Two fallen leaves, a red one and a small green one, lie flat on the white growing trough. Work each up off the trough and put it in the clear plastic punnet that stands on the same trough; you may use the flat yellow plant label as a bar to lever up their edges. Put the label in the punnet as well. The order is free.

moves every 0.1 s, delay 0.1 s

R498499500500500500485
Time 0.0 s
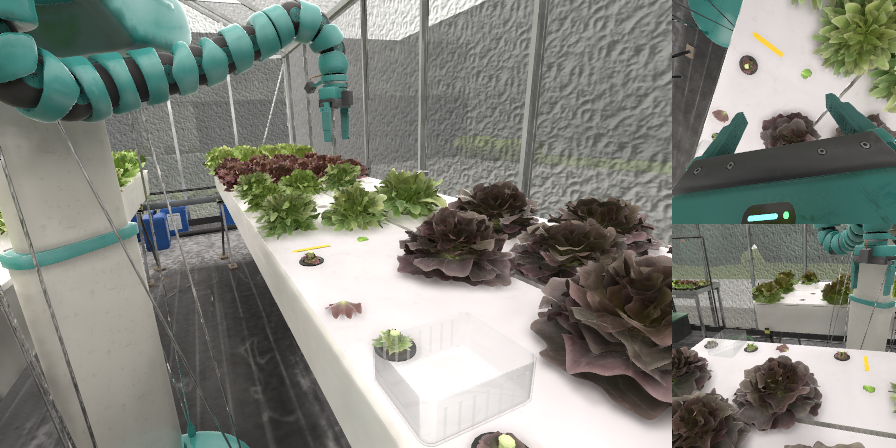C516 R498515491500600500539500592110e450457467

R496507500501497499500
R493519500503493496463e482515502
R487533501504489495500
R481542502503486494474
R486536500502488494500
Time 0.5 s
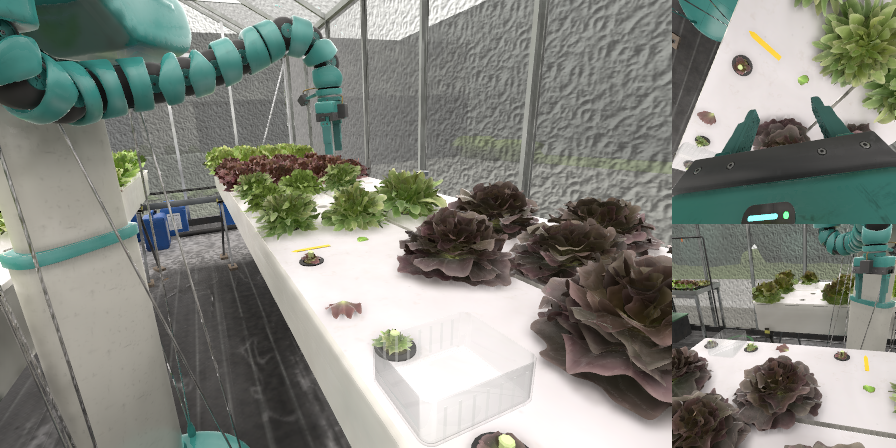C516 R495525491505600505527494596063e443464467

R492521499501493496500
R496511499501496498500
R497508500501497499500
R495508501500497499500
R496509500500498499500
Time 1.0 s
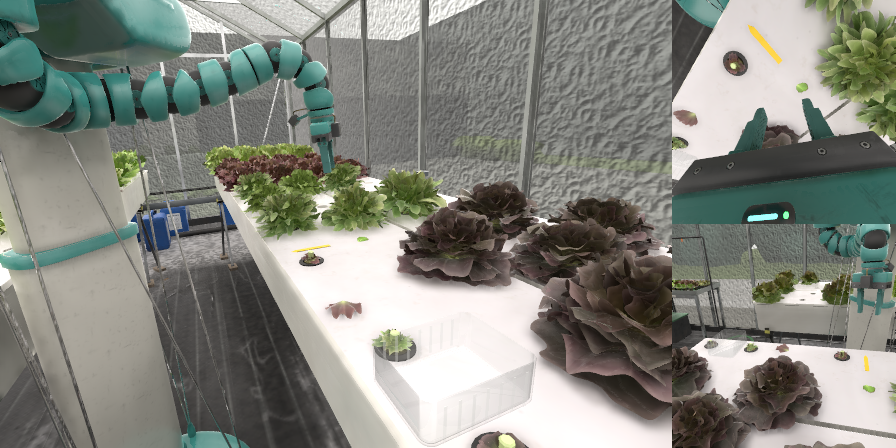C516 R492535491509599508516491598050e435475466

R497509499501498499500e499516495
R497509500501497499500e503527489
R497508500500496499500e507531486
R496510500500496499490e508530483
R492516500500494500500e509531479
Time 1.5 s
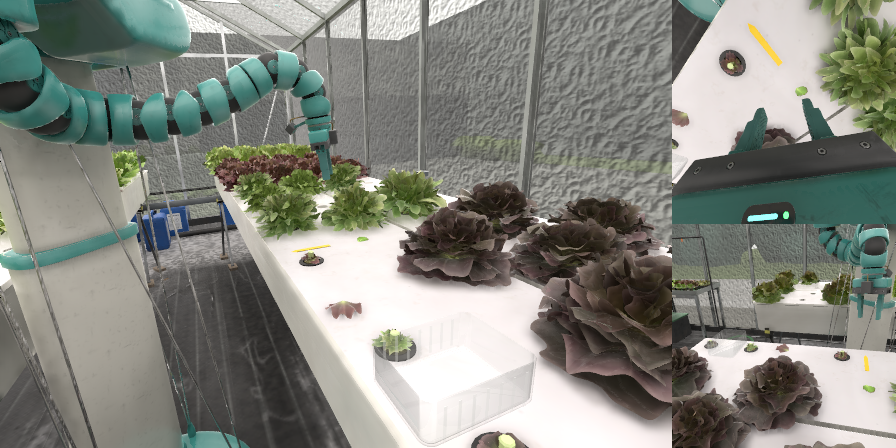C516 R490540491511599509510490599050e435485462

R489524500499491500500e508533477
R487531499499490500500e508534476
R485536500499488501500e508534478
R483542500497486502500e509537482
R481547500496484503500
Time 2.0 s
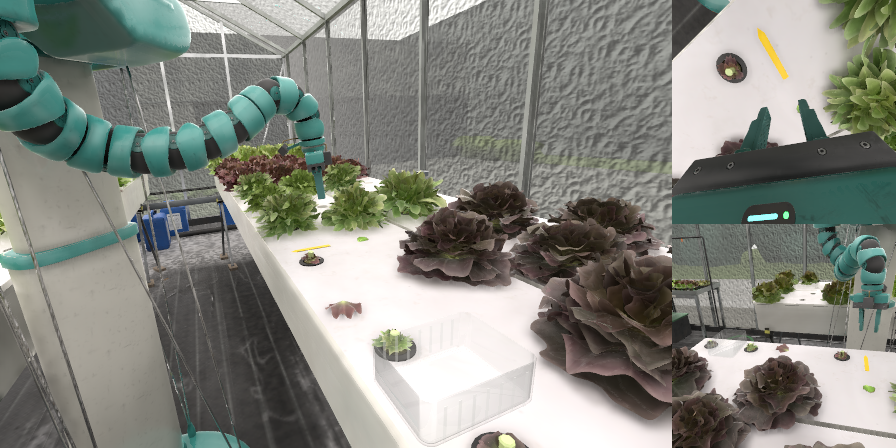C516 R484556491510599508491493599040e439503451

R481547499495484505500
R483540499495486505500
R485533499496489504500e493516507
R490521499497493503500
R495508499
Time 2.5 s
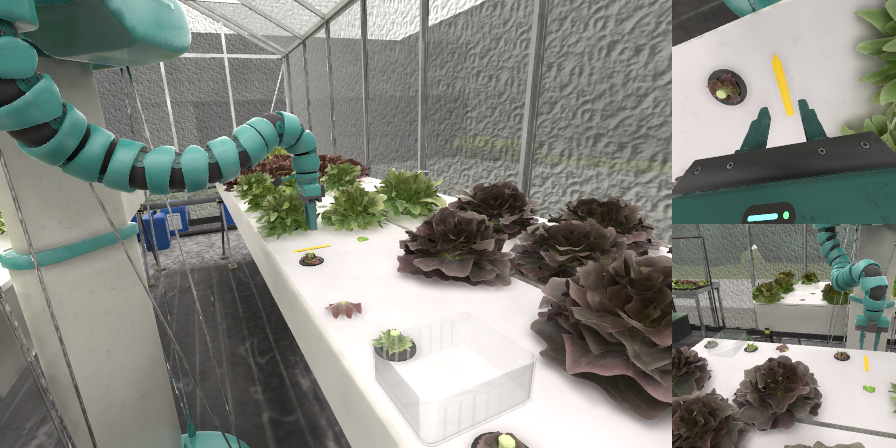C516 R476577491501600501467499594040e439518450

hold
hold
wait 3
R499499501
hold
hold
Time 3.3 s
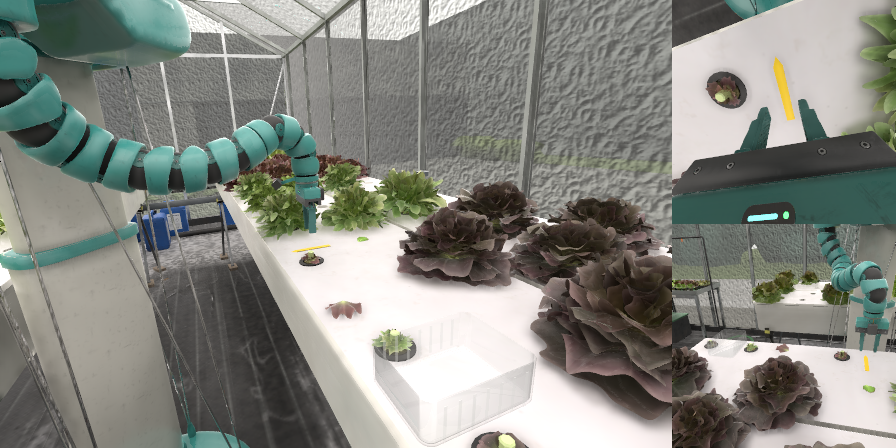C516 R475578491500600500466500594040e438519451

hold
R499508500500500500496
R499517500
R499523500
R500523499
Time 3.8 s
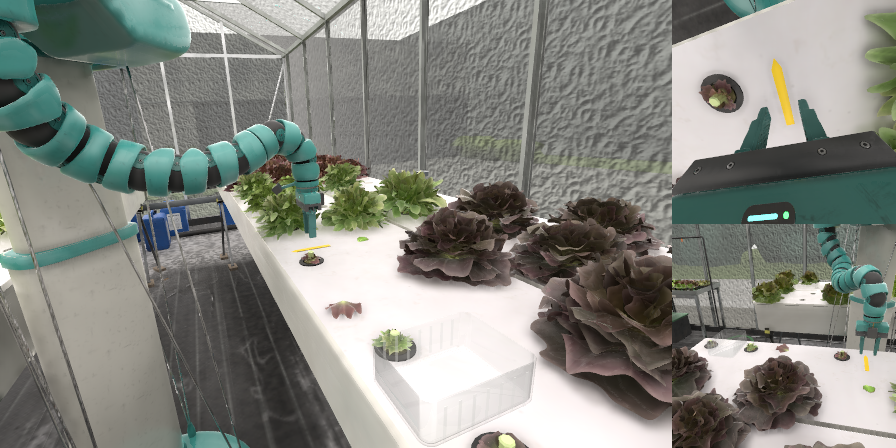C516 R475583491500600500466500594036e438521451

R499520500500500499496
R499516501
R500512501501500499496
R500508500
R499503500500500500500
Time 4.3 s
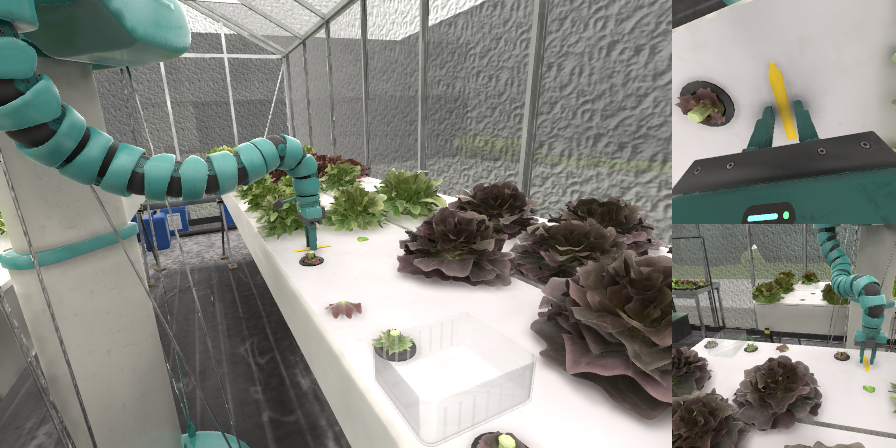C516 R475593491500600500466500594028e437527452

hold
R499502500500500500496
hold
R499502500500500500496
hold
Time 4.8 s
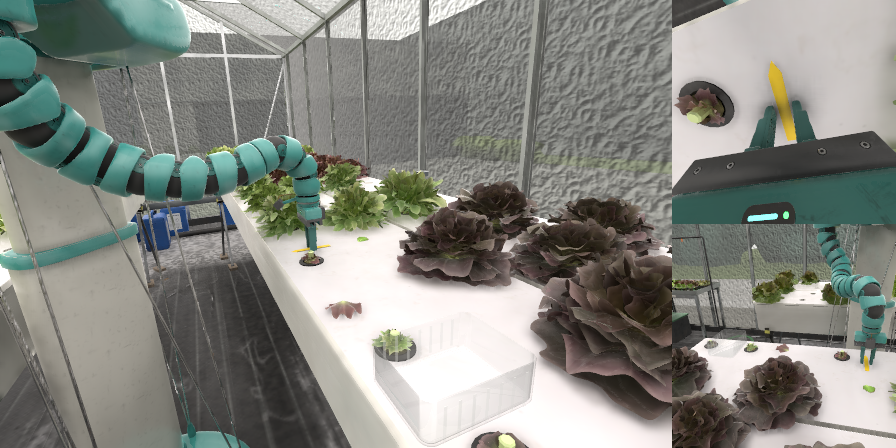C516 R475593491500600500466500594021e437527452

R499502500500500500496
hold
R499502500500500500496
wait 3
R499502500500500500496
hold
hold
R499490500
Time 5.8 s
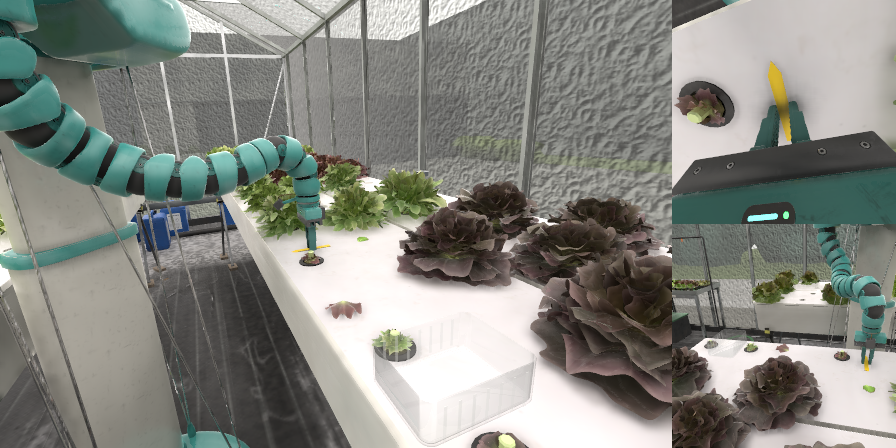C516 R475593491500600500466500594015e437527452

R500478498
R506468487500498500500e508482488
R512467474500497500500
R518476462499496500500
R522487454499495500500
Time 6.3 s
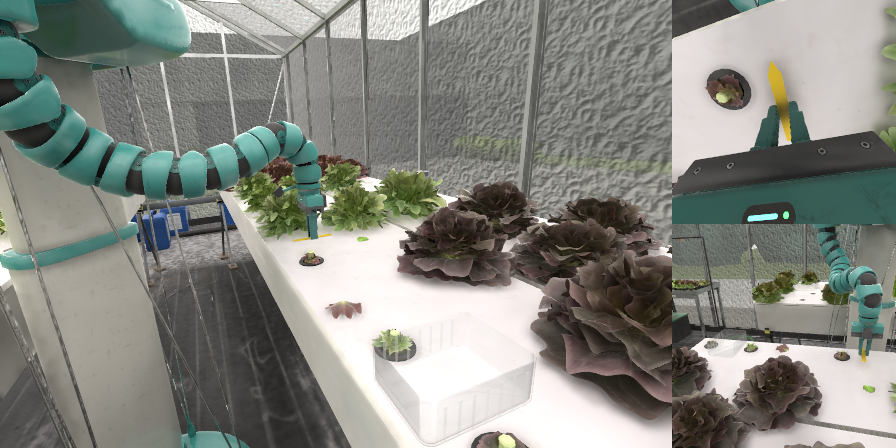C516 R478581486501600500464500593015e440521446

R522494452499495501500
R521496452499495501500
R522495452500495500500
R522495451500495499500
R521496451499495499500
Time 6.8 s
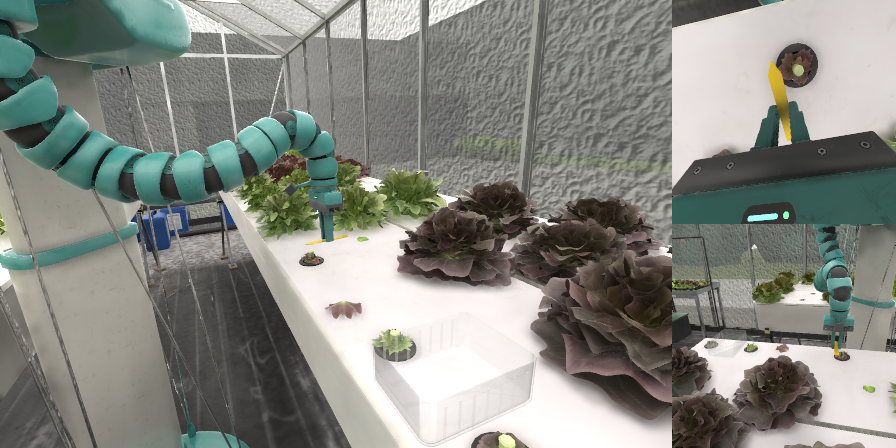C516 R490577461501600500456501590015e449519425

R521495451499495500500
R521495451499495500500
R520495450499495499500
R519495450499495499500
R519495450499495499500
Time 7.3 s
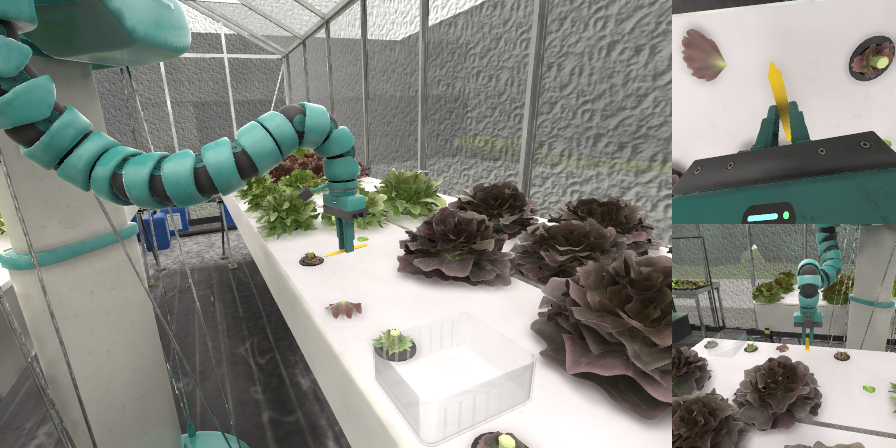C516 R501575434502600499447502585015e454518407

R519496450499495499500
R518496450500495500500
R516496450500495500500e509499474
R516496449499495499500e509500474
R516497448498495499500e509500477
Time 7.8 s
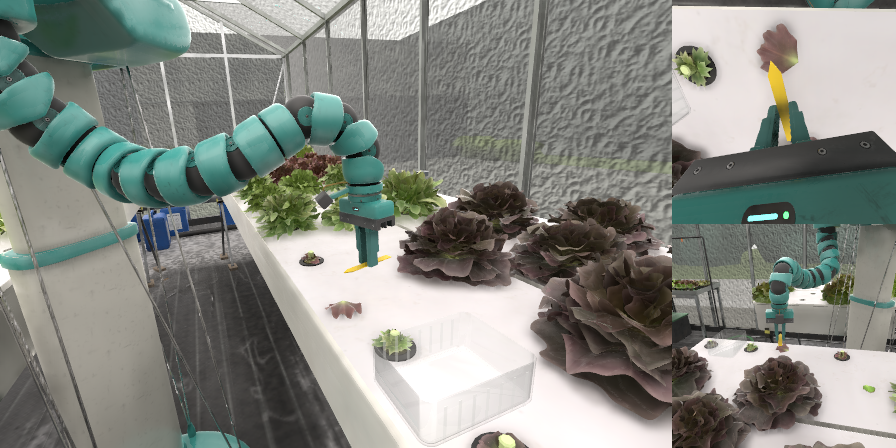C516 R511573407502600499439502580015e458516393

R515498449499495499500e510497481
R515497449499494499500
R515498449499494499500
R515499449499495499500e514490487
R515499448499495499500e517482492
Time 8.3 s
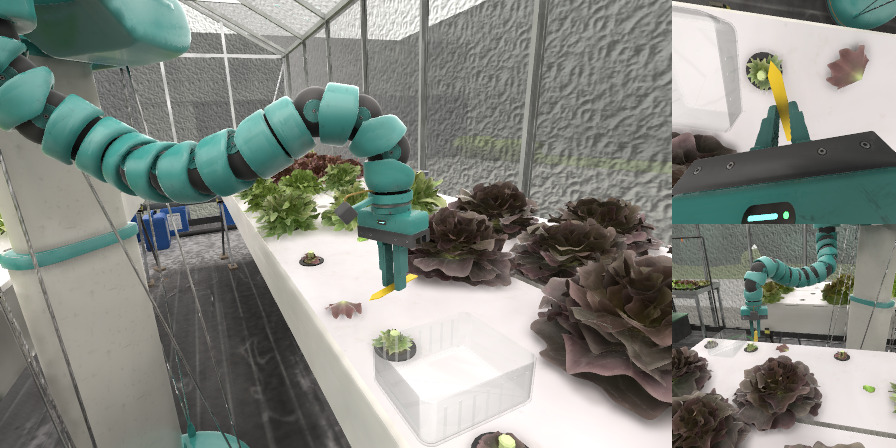C516 R520572379503600498431504573015e464514383

R514500449499495499500e520477492
R513500450498495499500e520480484
R511499457498495499500e518481481
R510499465499496498500e515482481
R504499481499498499500e508489489
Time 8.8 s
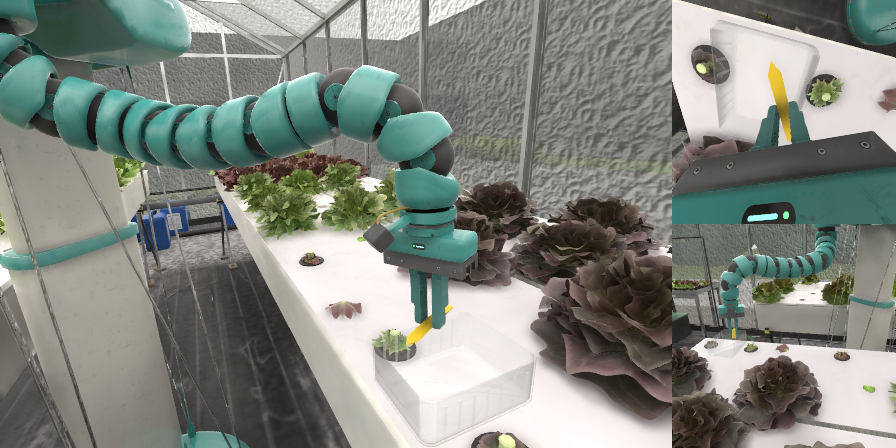C516 R527572352504600497425505566015e474503375

R501499495
hold
hold
R499513501
R498526500
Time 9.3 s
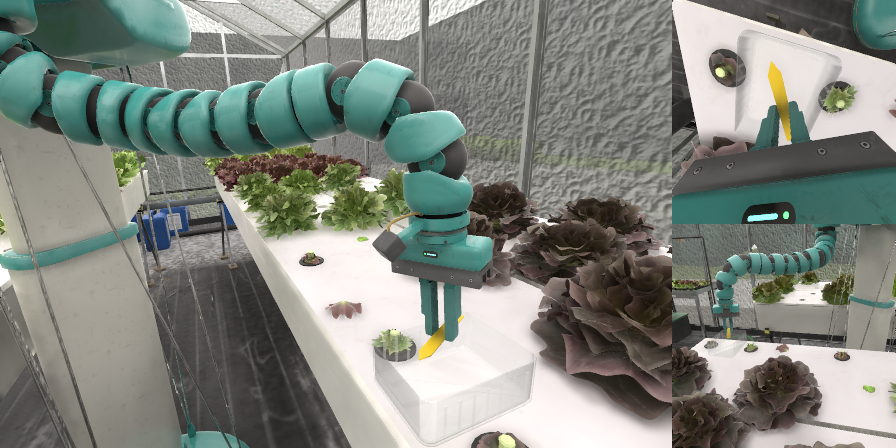C516 R529572347505600496424506564015e476501372

R498534500
R500534502
R498529501
R499520501500500499512
R499509501
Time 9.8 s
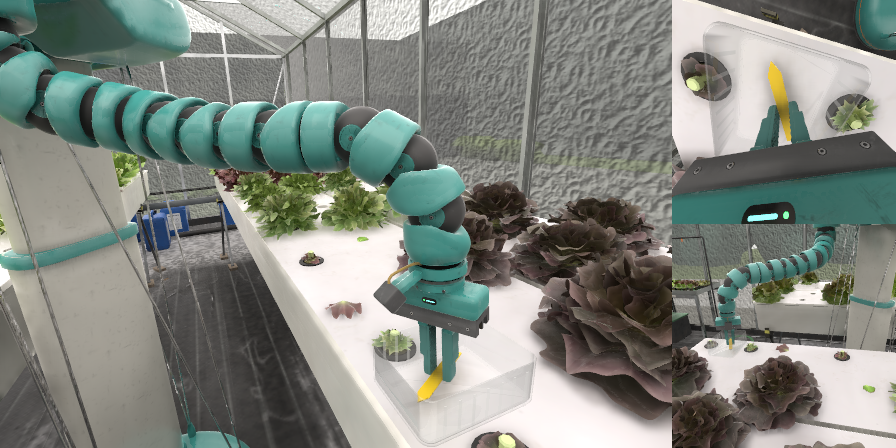C516 R528588346504600496424506564015e476509371

hold
hold
hold
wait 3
R499499502
hold
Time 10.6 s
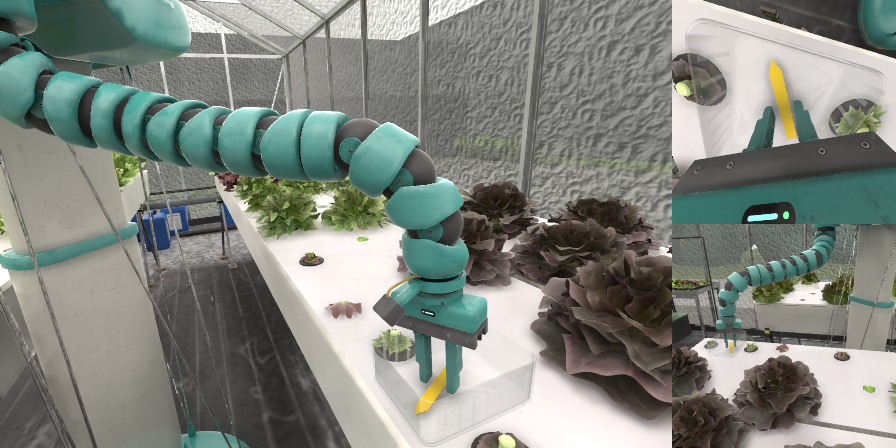C516 R528591346505600496424506565027e476510370

hold
hold
R499487501
R499473501
R499460502e500477505
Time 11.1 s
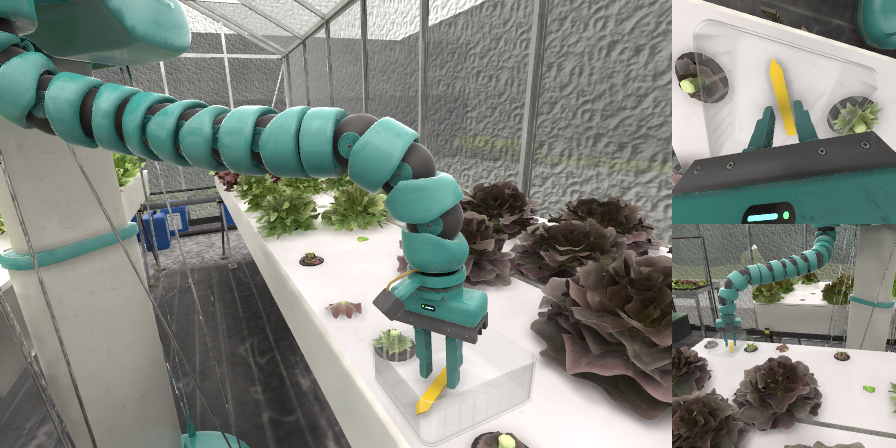C516 R529587347505600496424506565027e476509371

R498454505500500501504e500477505
R494460520501500500500e494484515
R491472537502500499508e489489527
R487486550503500499500
R487496551503500499505
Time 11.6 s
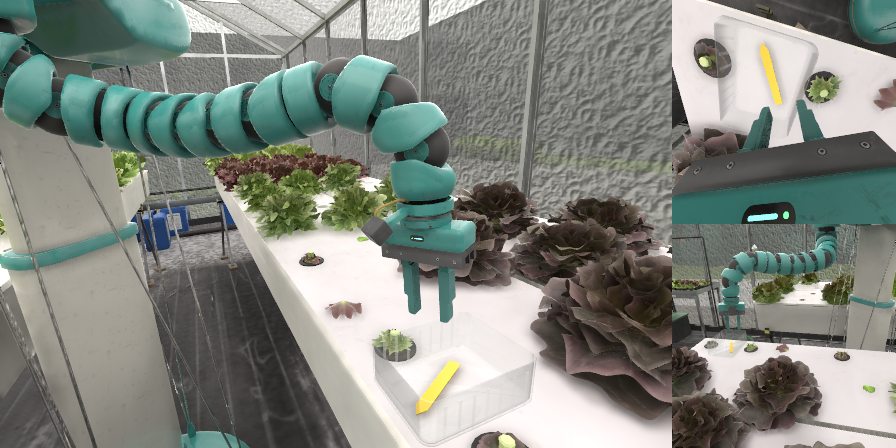C516 R526569357507600499424506565035e472500379

R491500538
R495500522501500500500
R499499512501501499500e495511499
R498499513501500499500e491522488
R495501514501499500500e491521487
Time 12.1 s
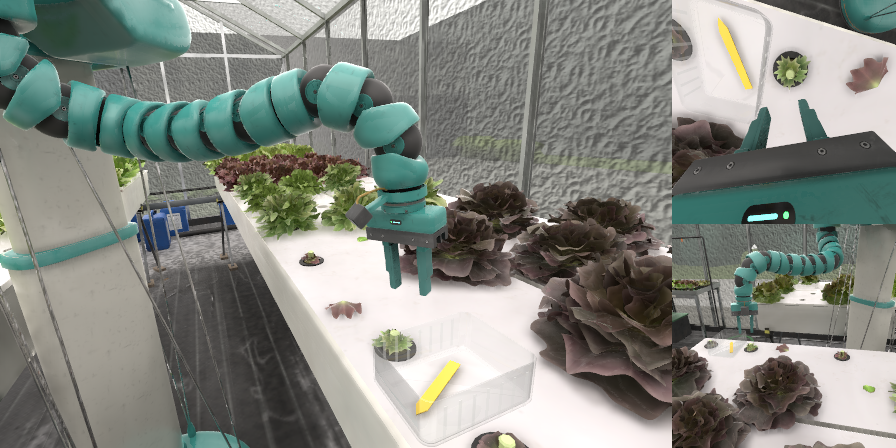C516 R524568372509600501425506565040e466501389

R494501515e493514492
R496500515502500500500e495510493
R495501515502500500505e495510492
R494500527502500499500e492513492
R491501543502500498509e490518492
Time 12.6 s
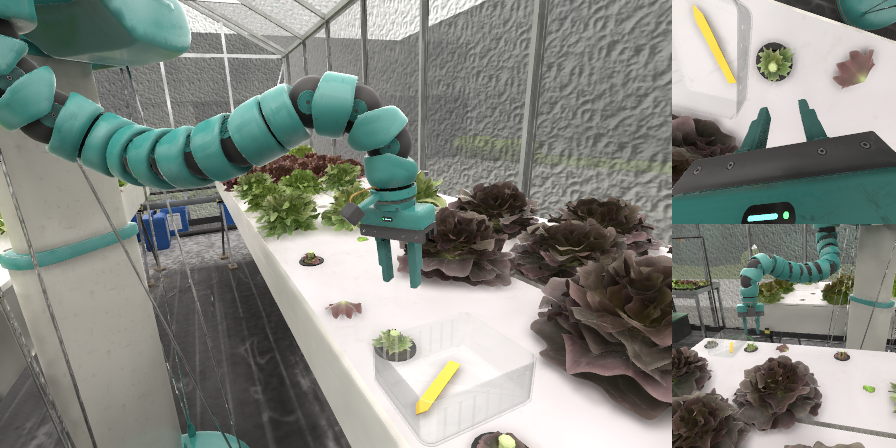C516 R522569380509599504424505565040e462509384

R488503553503500498500e493521493
R488504556504500499514e498522499
R490503556505500498500e501518508
R492502556505499498504
R492503556504499498500
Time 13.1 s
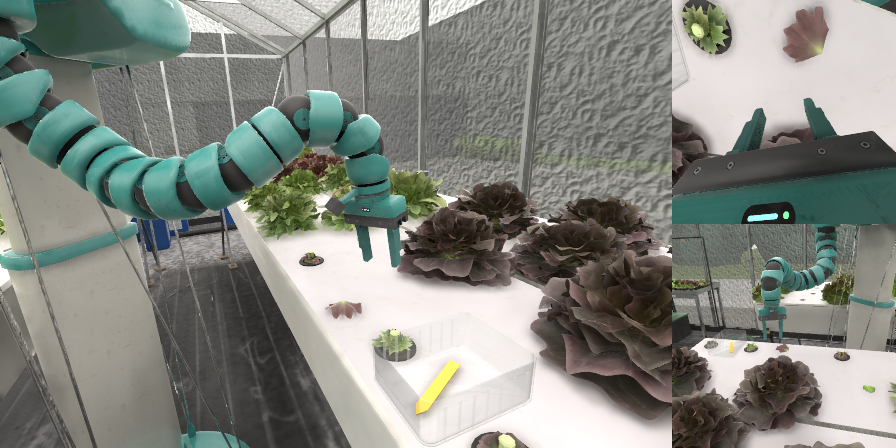C516 R516570408513599509424504565058e458519384

R494503557504500498500e497505529
R495503556504500498500e497501532
R495503555504500498500
R495503555504500498500
R496503556504500497500
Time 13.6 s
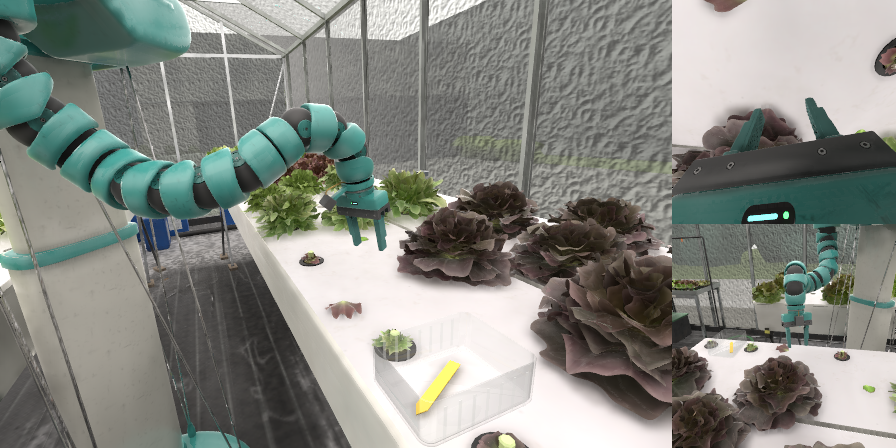C516 R513573437516598516424502565058e457522399

R498503556504500497500
R498503556503500498500
R498503555503500498500
R498504554503500497500
R499503554504500497500
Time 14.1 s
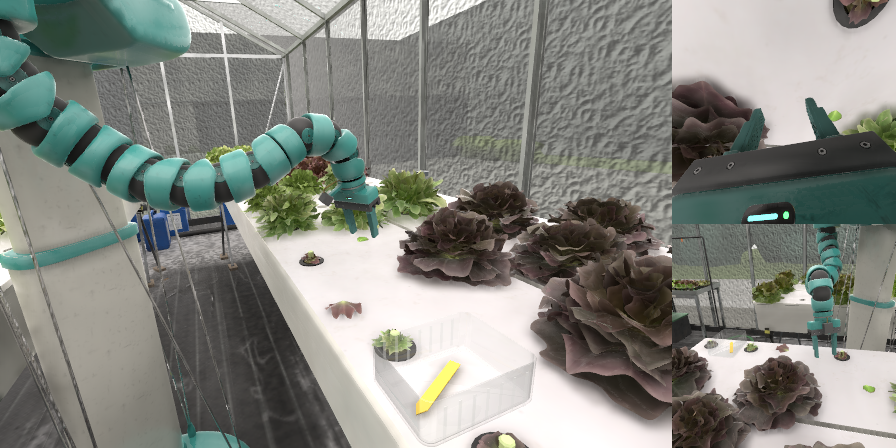C516 R513575467519596521424501565058e456524421

R499502555504500497500e492493546
R498504554503500498500
R499502554503500497500
R499502547503499497500
R499502537
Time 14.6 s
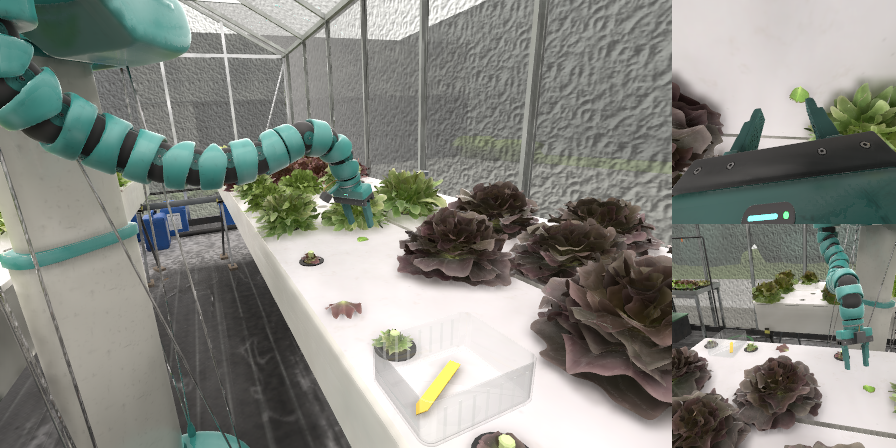C516 R513577496523593527424500565058e452520445

R500500521501500498500
R499499508
hold
hold
hold
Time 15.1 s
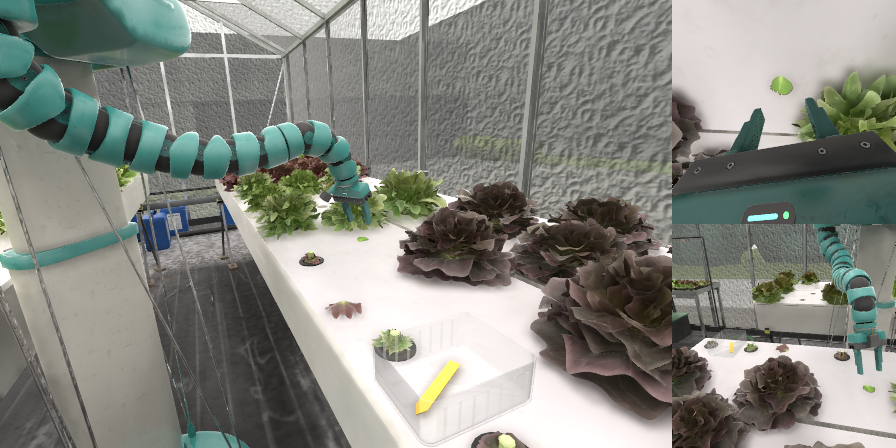C516 R513577504524593529423500564058e451517455

hold
R500498499
R500498498
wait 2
R499499500
hold
R500502501500500500497
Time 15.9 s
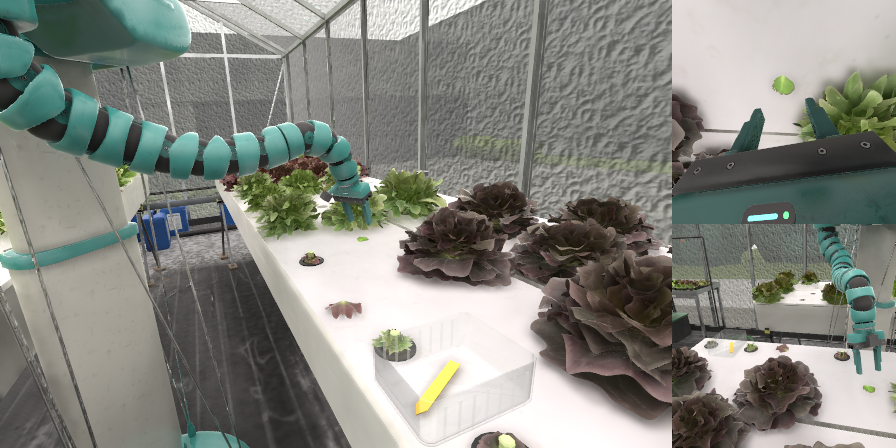C516 R513577503524593529423500564058e451518454

R501510504500500500496
R503517506
R502523506500501500497
R502522506e503495511
R501519503e504495508
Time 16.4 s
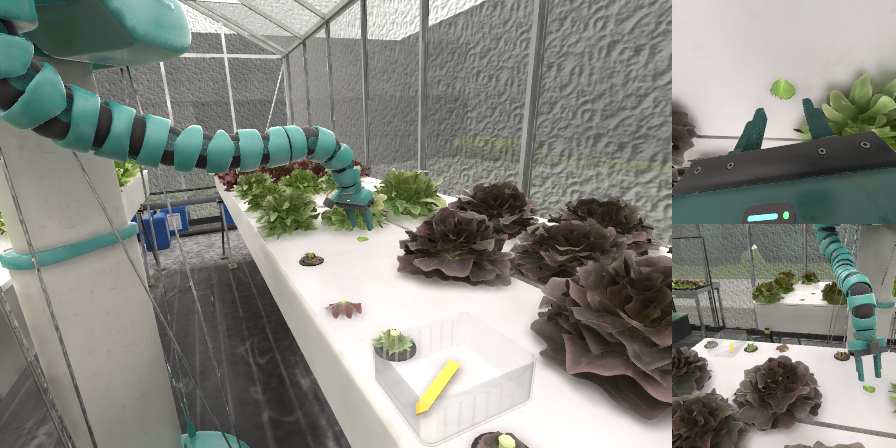C516 R515584505524593529424500565051e452516458

R498516502500499500500e504498504
R499511500
R499505501
R499502500
hold
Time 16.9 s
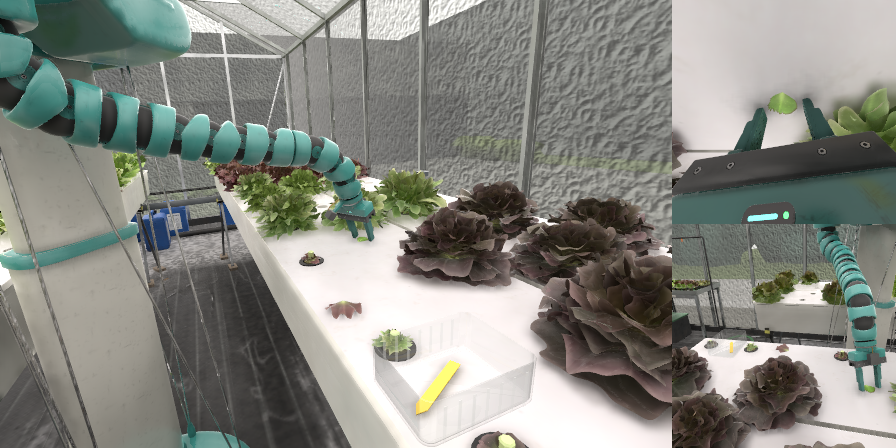C516 R515592507524593529423500564051e455515460

hold
R499500499500500500497
hold
R499500499500500500496
R498500500
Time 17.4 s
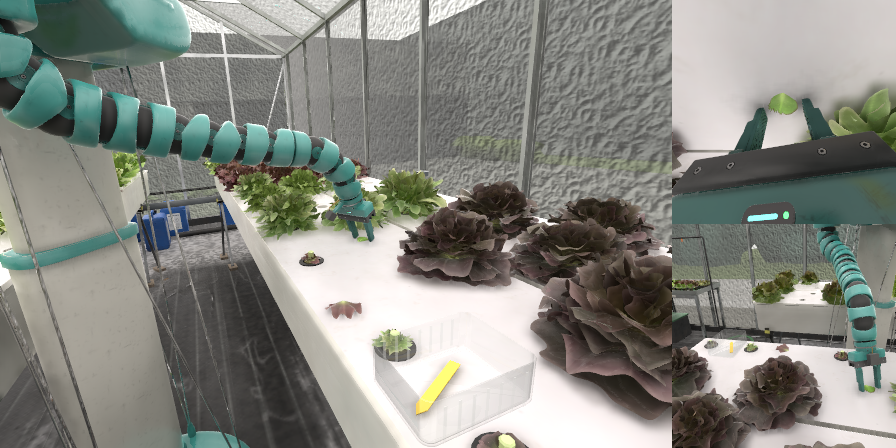C516 R515592506524593529423500564048e455515460

R498500500500500500497
hold
R498500500500500500497
hold
R498500500500500500497
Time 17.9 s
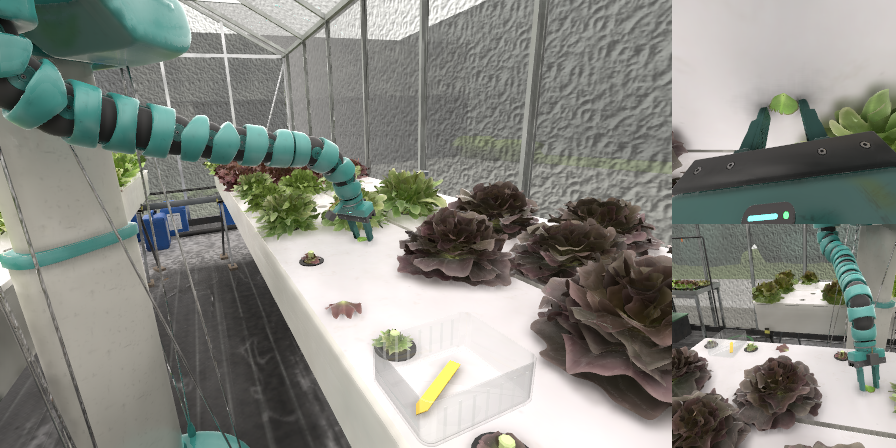C516 R515592506524593529423500564041e454515460

hold
hold
hold
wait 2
R499487500
R499476497500501500500
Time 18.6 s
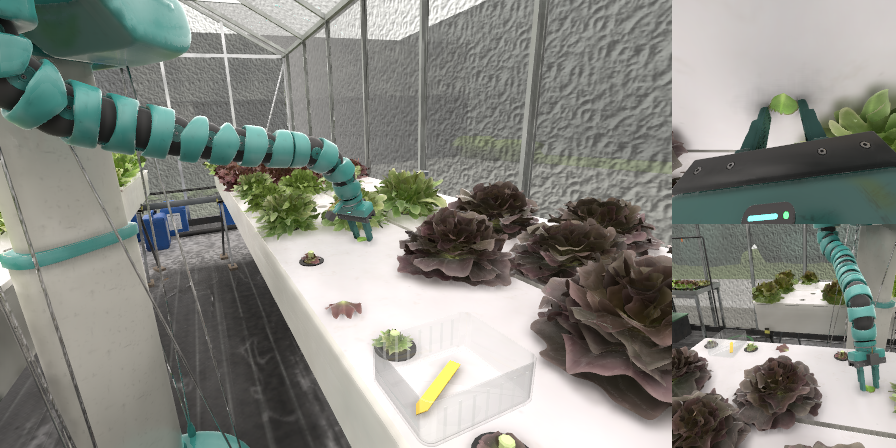C516 R515592506524593529423500564039e454515460

R499471485500502500500
R498475472500503501500
R498479461500503501500e499512463
R498487452500504500500e498514453
R498492445500505500500e502515444
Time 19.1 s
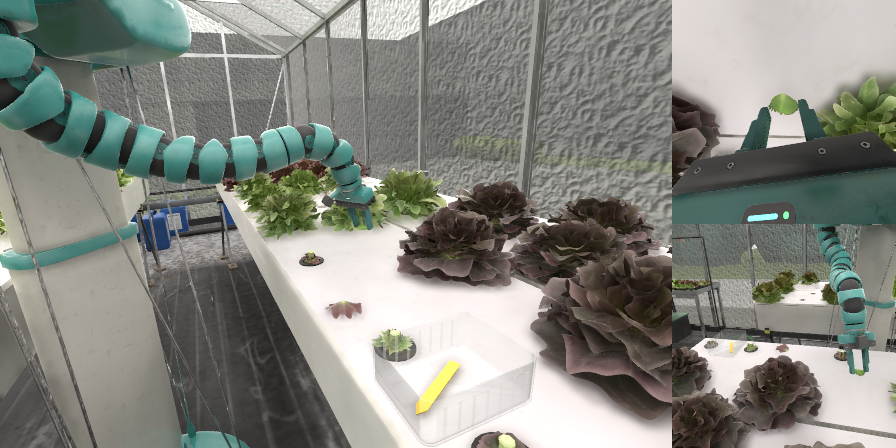C516 R515578494525592528426500568039e451519449

R496495442499505501500
R497496441500505501500
R497497441500505501500
R497496442500505501500
R497496445500505501500
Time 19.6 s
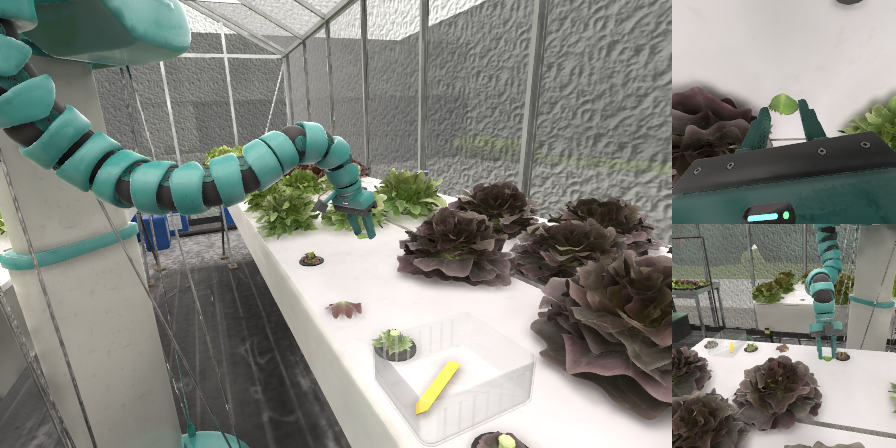C516 R514576463528593525433500574039e452526417

R498497446500505502500
R499496446500505501500
R500497444500505501500
R500496443500505501500
R501495443500506501500
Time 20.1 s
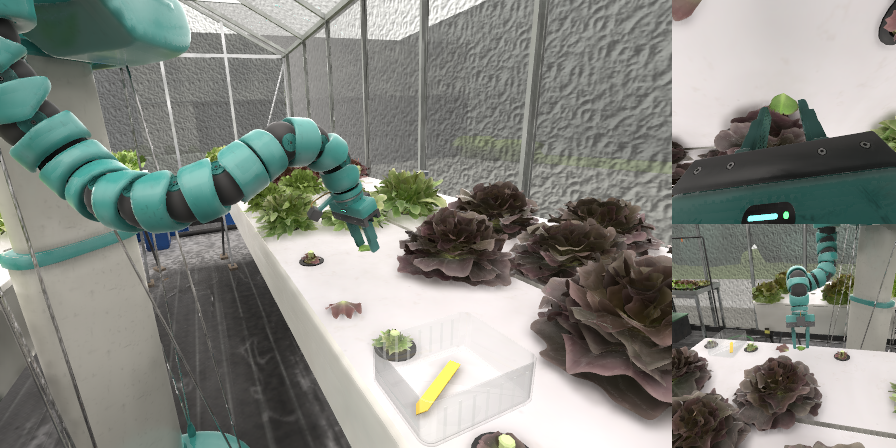C516 R513574434530593522440500580039e451525390

R502495443500506500500
R504495444500505500500
R505495444500505500500
R505496444500506500500
R505497444499506500500
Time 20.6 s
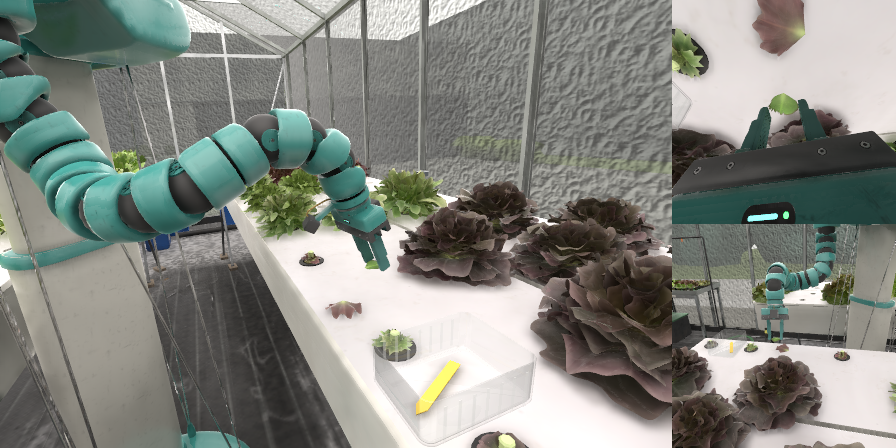C516 R515571403532593520448500586039e447523369

R506497444500505500500
R508498445500505500500
R508499445500505500500
R508499445499506499500
R509499445499506499500e505510479
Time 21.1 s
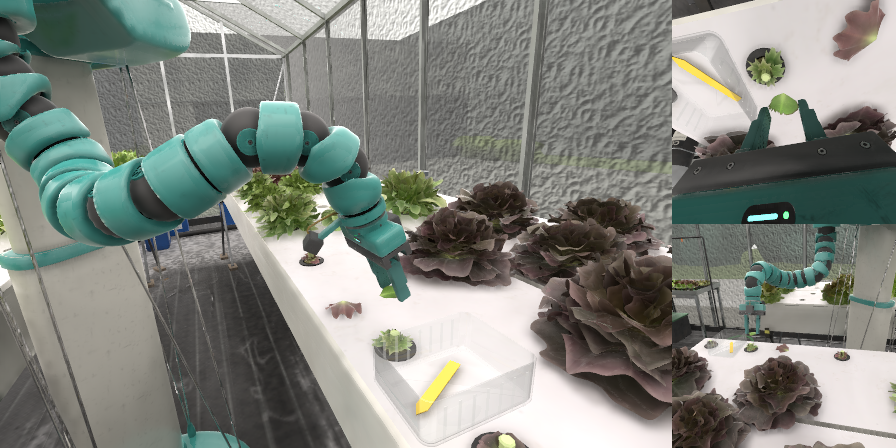C516 R519571373533593517457499590039e444521355

R508501444500505500500e510513479
R510498446500505499500e509504483
R507501455499505500500
R505500467
R502499482499502499500
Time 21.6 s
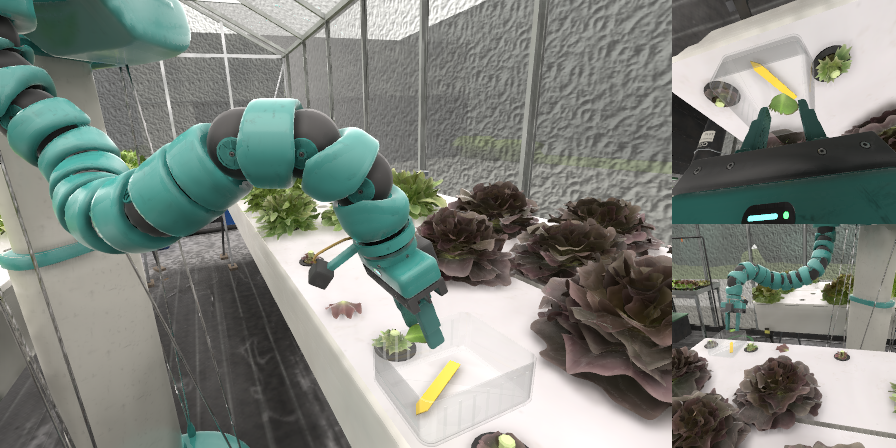C516 R524571345535593514465499594039e447524346

hold
R499499501
hold
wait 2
R500499503
hold
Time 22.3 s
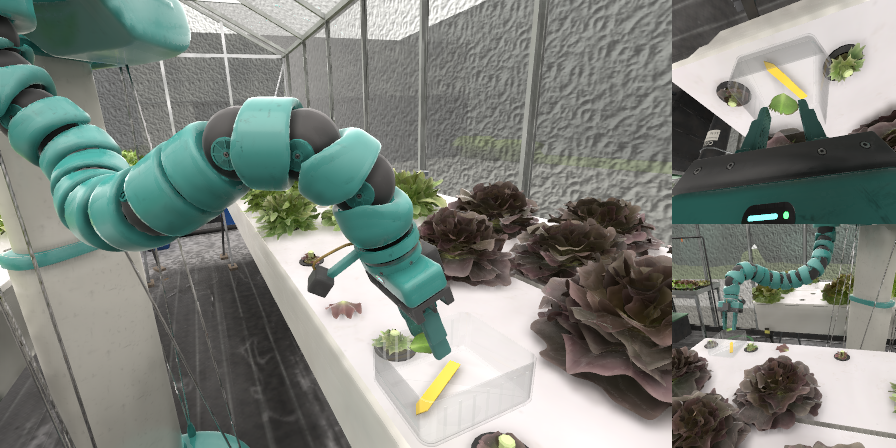C516 R524571342536592513466500594039e448523344

hold
R499499502
hold
hold
R499512501
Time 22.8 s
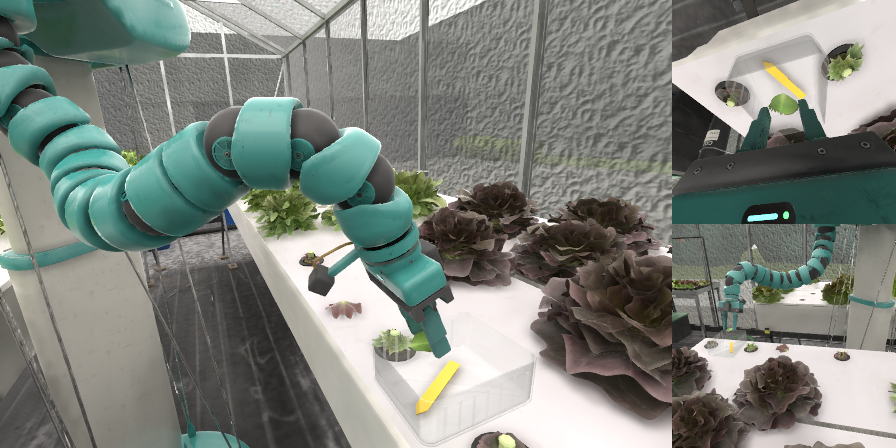C516 R524571343536592513466500594039e448523344

R499526501
R499534501
R499534501
R499528503
R500519502500500500512
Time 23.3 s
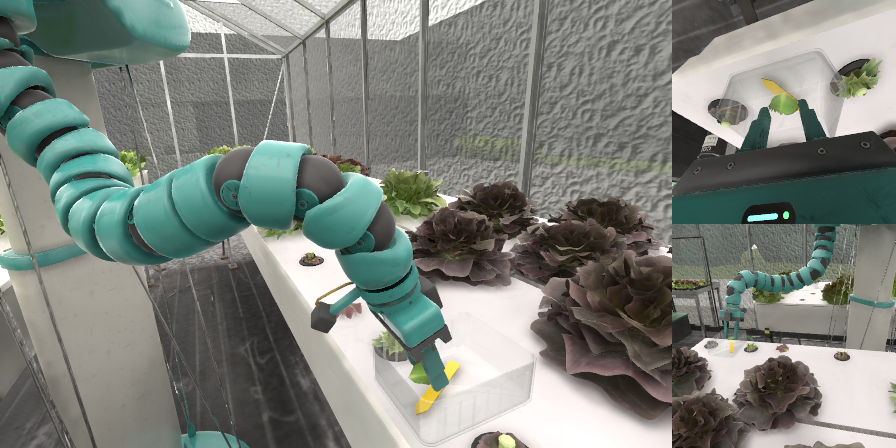C516 R524585342535593513466500594039e447530346

R500509501
hold
hold
hold
hold
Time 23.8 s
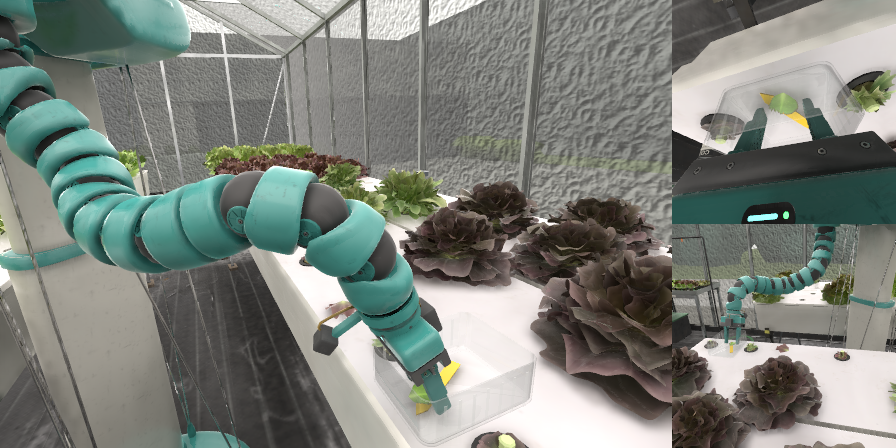C516 R524590342535593513466499594051e447533347

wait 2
R499488501
R499475501
R499461501
R499454503499499500509
R494459513497494501500
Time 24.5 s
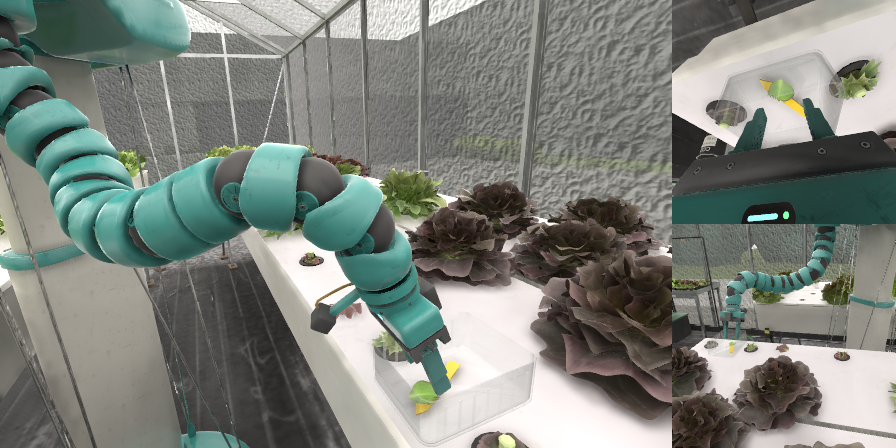C516 R524581343536593513466500594051e447529346

R490471525495488503519
R486486531493484504500
R485495533493483504510
R484501533493483504500
R485502533494483504510
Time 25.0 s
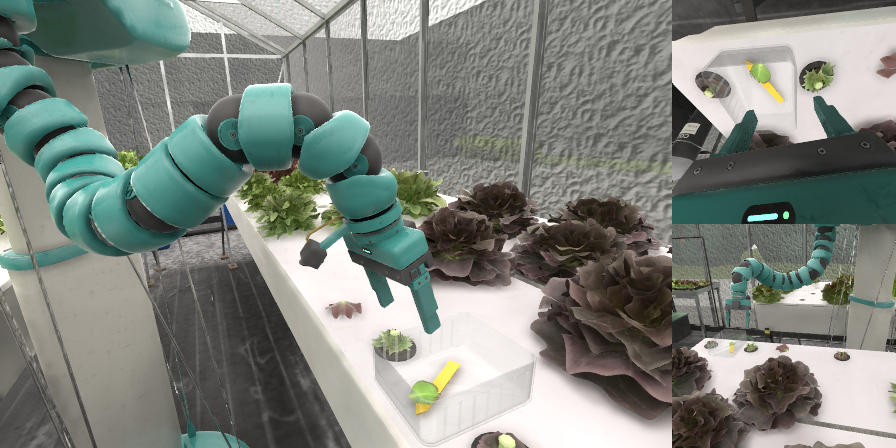C516 R518568354529595510447507584080e447523348

R485504533494483505500e502496515
R485505533494483505504e502495515
R485505533494483505500
R485506533495483505500e501496517
R485507533496483505500
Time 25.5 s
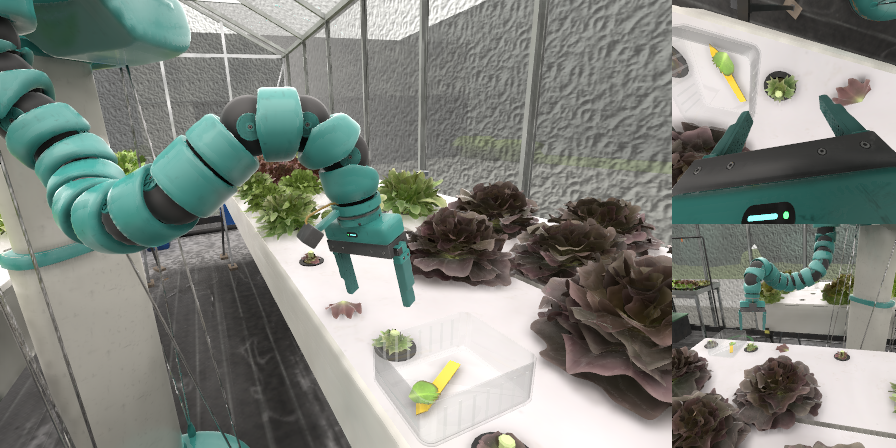C516 R511570371519598507423511563094e448523356

R485506532496483505500
R485506532496482505500
R485508533496482505500
R485508533496483505500
R485508532497483505500
